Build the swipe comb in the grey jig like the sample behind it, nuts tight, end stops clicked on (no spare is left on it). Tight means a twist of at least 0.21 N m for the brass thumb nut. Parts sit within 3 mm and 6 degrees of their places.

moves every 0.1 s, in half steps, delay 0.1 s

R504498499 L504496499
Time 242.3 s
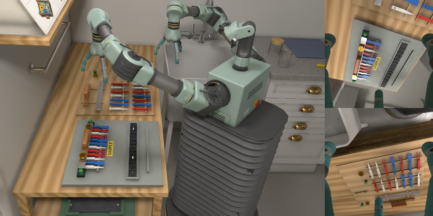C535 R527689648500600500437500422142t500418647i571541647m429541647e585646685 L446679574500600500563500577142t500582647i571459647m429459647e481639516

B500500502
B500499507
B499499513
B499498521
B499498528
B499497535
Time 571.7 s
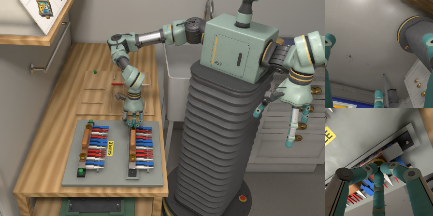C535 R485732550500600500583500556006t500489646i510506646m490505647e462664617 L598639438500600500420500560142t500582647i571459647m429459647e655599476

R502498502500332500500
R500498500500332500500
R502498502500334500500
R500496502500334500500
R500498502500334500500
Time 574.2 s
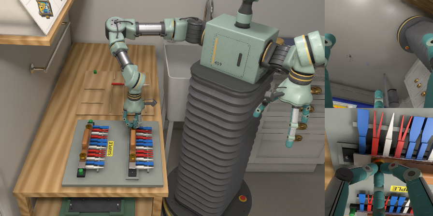C535 R485733550500600500460500408005t500489646i510505646m491505646e460642608 L598638438500600500420500560142t500582647i571459647m429459647e655599476

R500506502500646500500t500499501i500500501
R500506502500652500500
R500506502500656500500m499500501
R501506504500656500500
R501508504500656500500
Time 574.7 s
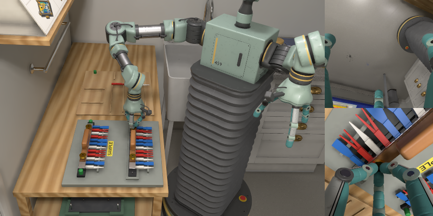C535 R485733550500600500403500477005t500489646i509505646m491505646e460648610 L598639438500600500420500560142t500582647i571459647m429459647e655599476

R501508504500656500500
R501508504500656500500i501501501m499501501
R501508504500658500500
R501508504500658500500
R501508504500658500500t500498501e505530505
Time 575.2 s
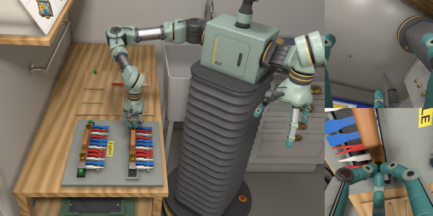C535 R485733550500600500429500570005t500490646i509505646m491505646e460654613 L599639438500600500420500560142t500582647i571459647m429459647e655599476

R501508504500656500500i501502501e507532503
R501508504502656500500
R501508504502656500500
R501508504502656500500
R503508504500656500500m498500501
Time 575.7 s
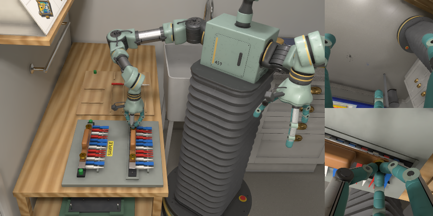C535 R485733550500600500522500598005t500489647i510504647m491506647e461659615 L599639438500600500420500560142t500582647i571459647m429459647e655599476

R503508504500658502500i500503501
R503508504500658500500t500498501
R503508504500658500500t500498501i498505501m497498501
R503508504500656500500i498506501
R503508504500656500500i499506501m496496501
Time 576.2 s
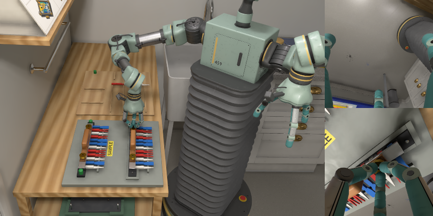C535 R485733550500600500594500533006t500489647i510504647m492507647e463666617 L598639438500600500420500560142t500582647i571459647m429459647e655599476

R501508504502656500500
R503508504500656500500
R503508504502658500500m497499501
R503508504500658500500i500504501
R503508504500650500500
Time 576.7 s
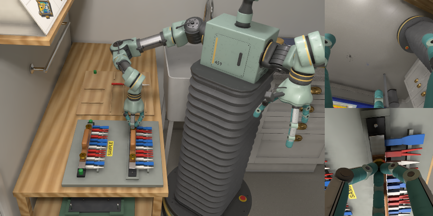C535 R485733550500600500578500438005t500489647i509506647m491505647e465674618 L598639438500600500420500560142t500582647i571459647m429459647e655599476

R503508506500612500500
Ri501503501
hold
R503508504500512498500m496500501
Ri502502501
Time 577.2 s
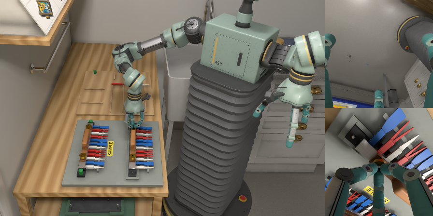C535 R485733550499600500531500405005t500489647i508507646m491505647e467679618 L598639438500600500420500560142t500582647i571459647m429459647e655599476

Rt500497501
Rm497501501
R503506504t500496501i504502501m496501501
R503498504502500500500m496502501
R503492504502494500500t500492501i508504501m492504501
R503490504500456500500t500482501i516509501m484509501
R500490502500414500500t500486500i516508500m484509500
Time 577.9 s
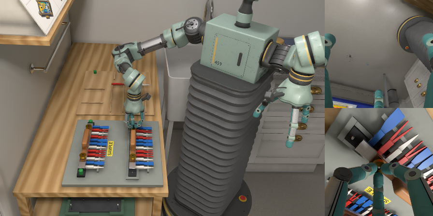C535 R485733550500600501530501405011t500486647i511508646m488506646e467679618 L598639438500600500420500560142t500582647i571459647m429459647e655599476

R501492504500378500500t500495500i507503500m494504500
R500494502500360500500t500502500i500499500m501500500
R502496502500354498500m504499500
R502498502500350498500i498498500m504501500
R502498502500350500500
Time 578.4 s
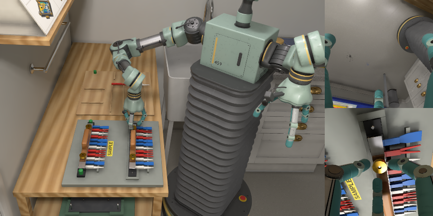C535 R485732550500600500585500447033t500476647i522513647m478510646e465673618 L598638438500600500420500560142t500582647i571459647m429459647e655599476

R500498502500350500500
R500498502500350500500
R500498502500350500500m499500500
R500498502500350500500
R500498502500356500500
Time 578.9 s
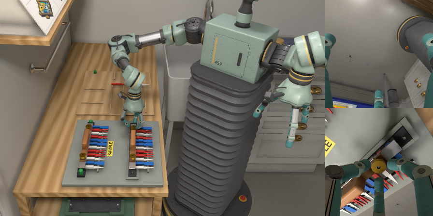C535 R485733550500600500591500541032t500476647i521512647m480512646e462666617 L598639438500600500420500560142t500582647i571459647m429459647e655599476

R502506502500392500500
R502514502
R502518502
R500516502
R500512502
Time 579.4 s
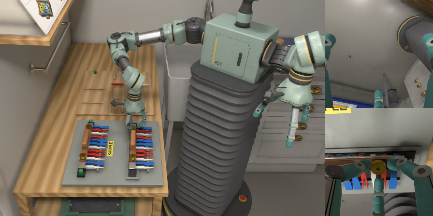C535 R485734550500600500547500588032t500476647i521512647m479512646e462663616 L598639438500600500420500560142t500582647i571459647m429459647e655599476

Rt500505500i496498500m503498500
Rt500506500m504498500
R502500502t500506500i495498500m504498500
Rt500501499i495497500m502499500
Rt500500499i495497500m499500500
